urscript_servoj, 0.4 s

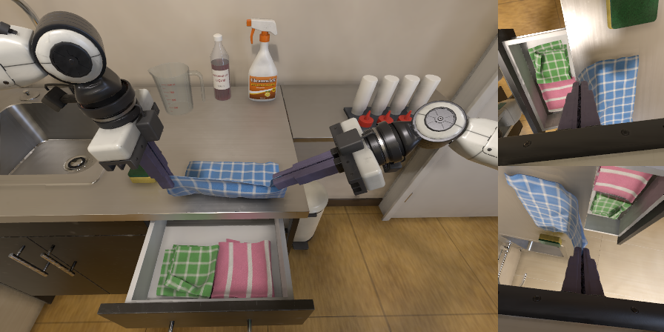R joints 73 58 -80 107 126 -48 -62, 445 -62 1027, 3 85 -53, -100 0 -6, 2. L joints 104 47 -97 111 98 -80 -27, 447 163 1024, 10 -13 -99, 99 0 10, 2. Torso joints 401. Base. Head 0 46. Camera 150 0 1371, 70 0 -72, 0 -100 0
servoj([1.2713, 1.0110, -1.3908, 1.8759, 2.2008, -0.8329, -1.0871]) # right
rq_move(251) # right
servoj([1.8194, 0.8268, -1.6996, 1.9393, 1.7169, -1.3999, -0.4768]) # left
rq_move(251) # left
set_torso([0.401])
set_base([0.000, 0.000, 0.0000])
set_head([0.0008, 0.8007])

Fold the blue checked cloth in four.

servoj([1.3000, 0.9703, -1.3923, 1.8142, 2.1857, -0.8660, -1.0560]) # right
rq_move(255) # right
servoj([1.8332, 0.7728, -1.7229, 1.8400, 1.7453, -1.4086, -0.5361]) # left
rq_move(255) # left
set_head([0.0008, 0.7992])
